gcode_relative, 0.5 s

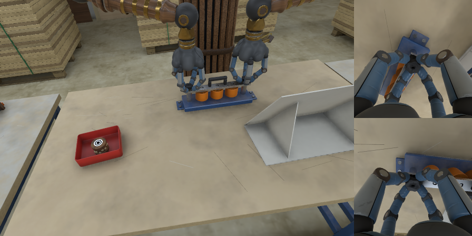R 566 -144 105, 0 0 -100, 51 86 -1, 28, tips 0 -23 177, 24 -2 178, 2 24 177, -24 0 177. L 533 103 104, 0 0 -100, 19 98 0, 27, tips 0 24 177, 24 0 177, -7 -22 176, -24 2 177. Base. Camera 1288 -147 612, -72 -6 -69, -1 100 -8

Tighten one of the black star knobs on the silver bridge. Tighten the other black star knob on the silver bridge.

T1 G91 G1 X0.1 Y0.1 Z0.2 A0.3 B-0.3 C-28.8 S12.9
T1 M100 (thumb) 0.0 -4.9 3.0
T1 M100 (index) 6.2 1.9 5.0
T1 M100 (middle) -1.7 6.0 5.1
T1 M100 (ring) -5.8 -2.0 5.9
T2 G91 G1 X-0.1 Y0.0 Z0.0 A0.0 B0.0 C-29.5 S10.3
T2 M100 (index) 0.3 3.6 -0.2
T2 M100 (middle) 1.5 -0.2 0.4
T2 M100 (ring) 1.0 -2.9 -1.0
